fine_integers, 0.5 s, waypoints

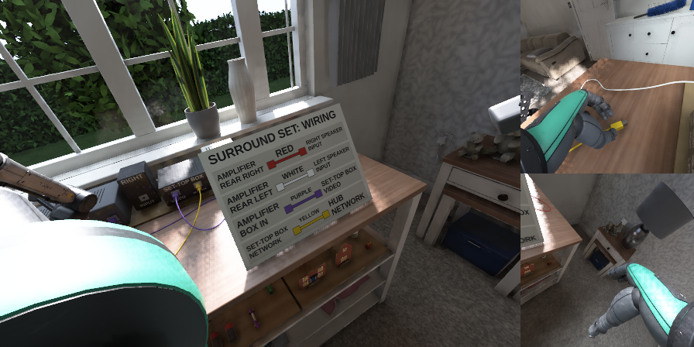R 535 -40 198, 0 1 -100, 100 0 0, 96, tips 15 -12 123, 21 106 124, 4 106 125, -13 107 122, -28 104 102. L -62 703 47, -26 33 -91, 85 52 -5, 22, tips 15 -28 124, 24 -65 125, 7 -66 125, -10 -40 66, -22 -39 59. Base. Head 46 25. Camera 167 66 463, 52 65 -55, 70 -70 -17
53502,-4050,19766,-22219,-22167,-80,9600,1498,-1196,12309,2110,10566,12424,396,10619,12530,-1253,10669,12162,-2815,10437,10222,-6215,70278,4720,-13470,-23807,-2239,2221,1455,-2823,12423,2390,-6519,12525,687,-6569,12539,-984,-4037,6604,-2165,-3869,5916,0,0,0,8017,4316

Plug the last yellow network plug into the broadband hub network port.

53512,-4030,19763,-22223,-22169,-72,9600,1493,-1193,12310,2112,10562,12425,394,10616,12531,-1256,10666,12164,-2816,10434,10224,-6733,71155,1478,-13479,-23651,-2014,2235,1428,-2866,12355,2358,-6545,12524,739,-6559,12496,-996,-4042,6583,-2114,-3881,5850,2,1,-1,8023,4320
